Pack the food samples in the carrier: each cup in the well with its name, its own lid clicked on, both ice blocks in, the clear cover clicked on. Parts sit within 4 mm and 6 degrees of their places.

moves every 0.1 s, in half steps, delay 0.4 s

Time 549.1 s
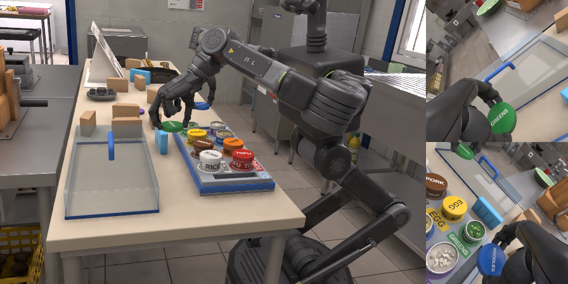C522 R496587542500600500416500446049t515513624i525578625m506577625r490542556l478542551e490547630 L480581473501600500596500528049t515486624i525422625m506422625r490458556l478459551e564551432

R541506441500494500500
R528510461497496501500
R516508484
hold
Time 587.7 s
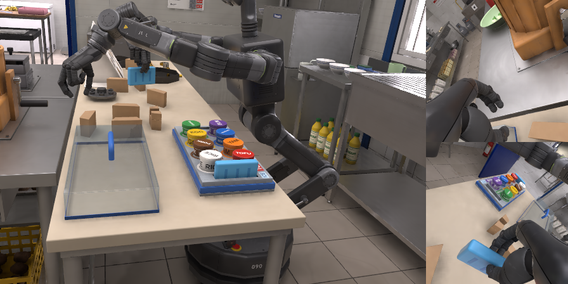C522 R436576607500600500555500416016t515530625i524561626m507562625r489543556l478542551e444555693 L405578518500600499584500555031t515476624i524431625m507430626r490460566l478461560e502547513

B471557476
B469560474
B468561474
B468562474
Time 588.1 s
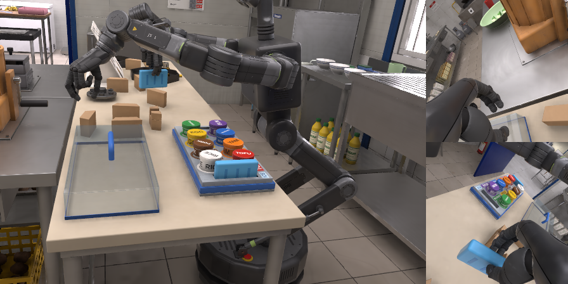C522 R450575597500600500550500413016t515530625i524561626m507562625r489543556l478542551e462555682 L414578510500600499587500550031t515476624i524431625m507430626r490460566l478461560e510547499

B468562474
B469560475
B470558476
Rt505523492i498488496m499490495 B472555476
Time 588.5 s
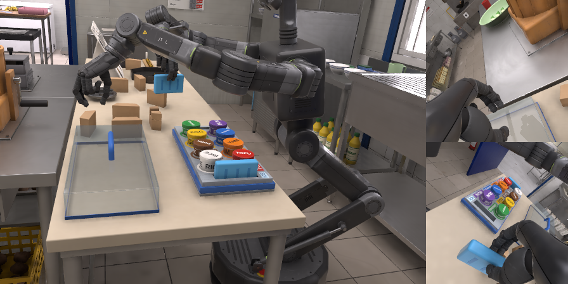C522 R466575582500600500543500410016t515530625i524561626m507562625r489543556l478542551e485555667 L424578498500600499590500543031t515476624i524431625m507430626r490460566l478461560e518547481

B474551478
B476546481
B478541483
B481535485
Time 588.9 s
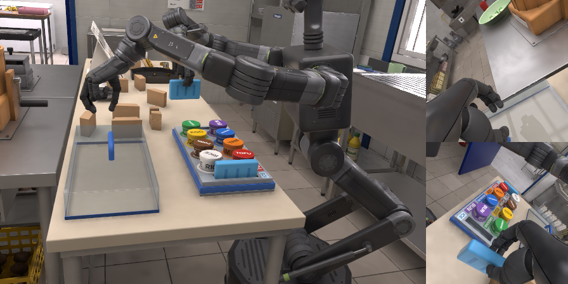C522 R482575566500600500536500407016t515530625i524561626m507562625r489543556l478542551e507555649 L433579485500600500593500536031t515476624i524431625m507430626r490460566l478461560e526547461

B485529487
B488523490
Rt502523492m499491496 B492515494
B496508497
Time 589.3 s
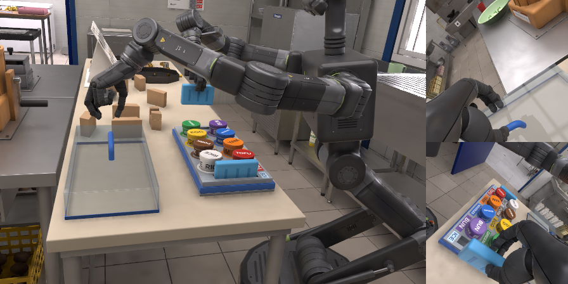C522 R493575553500600500530500405016t516530625i524562626m506562624r489543556l478542551e524555634 L439579475500600500595500530031t515476624i524431625m507430626r490460566l478461560e530547445

hold
hold
hold
hold
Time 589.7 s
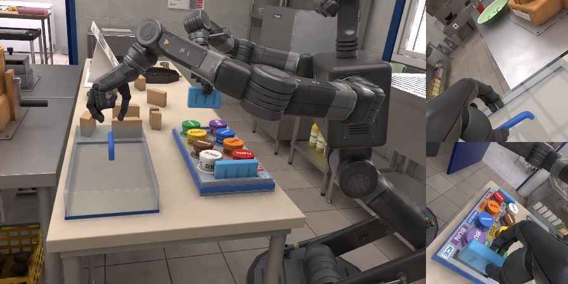C522 R498575546500600500527500404016t516530625i524562626m506562624r489543556l478542551e532555626 L442579470500600500596500527031t515476624i524431625m507430626r490460566l478461560e532547437

hold
R504510488 L505496487t501498500i500501500m500502499
R503528479 L506496476t501493499i500504499m499505498r500499499l501499499
R503544481 L506498481502500501500t500498500i500501500m500502500r500499500l501500500
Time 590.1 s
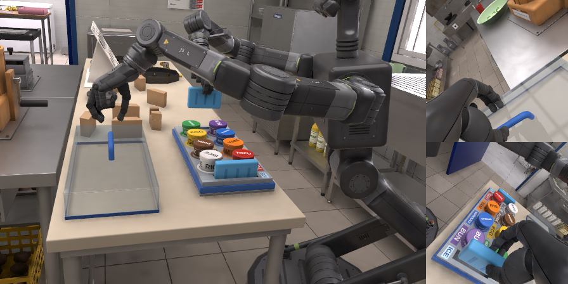C522 R498576546501600500527500404016t516530625i524561626m506562624r489543556l478542551e532555625 L442579470500600499596500527031t515476624i524431625m507430626r490460566l478461560e532547437

R503550490 Lt500501500m500499500
R503546499499500502500 Lm500498501r500500501
R503534504 Li500499500
R503518504
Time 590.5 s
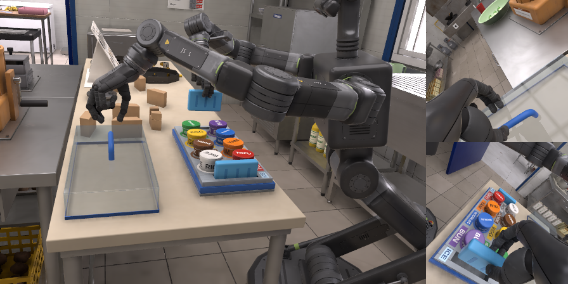C522 R499578543500600500527500404016t516530625i524561626m506562624r489543556l478542551e531556624 L442578467500600499596500527027t515474624i524432625m506432625r490460566l478461560e533547435

L502496501
hold
Rt501523492m500491497
hold
